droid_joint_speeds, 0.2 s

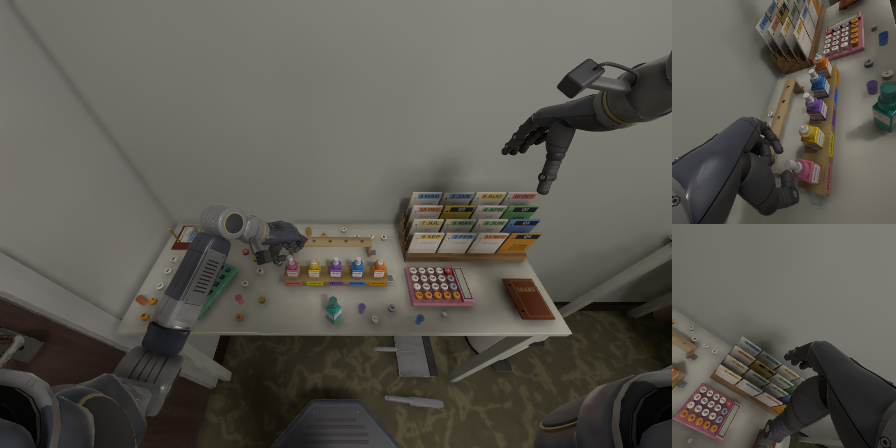R joints 68 92 -50 95 80 -96 24, 484 -342 434, 0 0 -100, 100 0 0, 96, tips 15 -12 123, 21 106 124, 4 106 125, -13 107 122, -28 104 102. L joints 41 35 -54 93 48 -80 -30, 504 129 123, 0 0 -100, -62 78 0, 14, tips 17 -26 107, 17 -67 108, 7 -44 74, -10 -40 66, -21 -39 59. Torso joints 634. Base. Head 0 48. Camera 112 -1 693, 67 0 -74, 0 -100 0

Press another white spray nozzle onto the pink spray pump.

[0.00, 0.00, 0.00, 0.00, 0.00, 0.00, 0.00, 0.00, 0.000, 0.000, 0.000, 0.000, 0.000, 0.000, 0.000, 0.000, 0.000, 0.000, 0.000, 0.000, 0.000, 0.000, 0.000, -0.24, 0.55, 0.07, -0.82, 1.19, -0.41, -1.74, 0.85, 0.000, 0.000, 0.000, 0.000, 0.000, 0.000, 0.000, 0.000, 0.000, 0.000, 0.000, 0.000, 0.000, 0.000, 0.000, 0.000, 0.000, 0.000, 0.00, 0.00, 0.00]
